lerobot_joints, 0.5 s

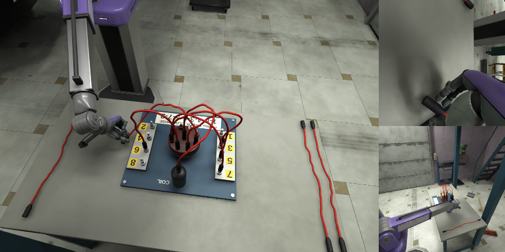R joints -21 77 301 -157 100 -23, 681 333 19, 1 61 -79, -84 -43 -34, 27, tips 15 27 122, 24 69 123, 6 69 123, -9 31 79, -18 32 70. Torso joints 715. Base. Camera 1147 644 823, -57 -5 -82, -12 99 2
{"j1.pos": -20.6, "j2.pos": 76.8, "j3.pos": 301.4, "j4.pos": -156.7, "j5.pos": 100.4, "j6.pos": -23.0, "grip.pos": 29, "thumb_x.pos": 14.8, "thumb_y.pos": 26.7, "thumb_z.pos": 122.0, "index_x.pos": 23.9, "index_y.pos": 68.7, "index_z.pos": 123.1, "middle_x.pos": 6.4, "middle_y.pos": 68.6, "middle_z.pos": 122.9, "ring_x.pos": -9.0, "ring_y.pos": 31.4, "ring_z.pos": 78.6, "little_x.pos": -18.2, "little_y.pos": 32.1, "little_z.pos": 70.1, "t1.pos": 714.7, "forward.pos": 0.0, "left.pos": 0.0, "turn_left.pos": 0.0}

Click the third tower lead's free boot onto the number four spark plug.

{"j1.pos": -20.6, "j2.pos": 76.8, "j3.pos": 301.4, "j4.pos": -156.7, "j5.pos": 100.4, "j6.pos": -23.0, "grip.pos": 10, "thumb_x.pos": 15.0, "thumb_y.pos": 35.2, "thumb_z.pos": 122.0, "index_x.pos": 23.9, "index_y.pos": 59.6, "index_z.pos": 122.1, "middle_x.pos": 6.4, "middle_y.pos": 59.1, "middle_z.pos": 122.9, "ring_x.pos": -9.1, "ring_y.pos": 31.2, "ring_z.pos": 78.0, "little_x.pos": -17.9, "little_y.pos": 32.6, "little_z.pos": 70.7, "t1.pos": 714.7, "forward.pos": 0.0, "left.pos": -0.1, "turn_left.pos": 0.0}
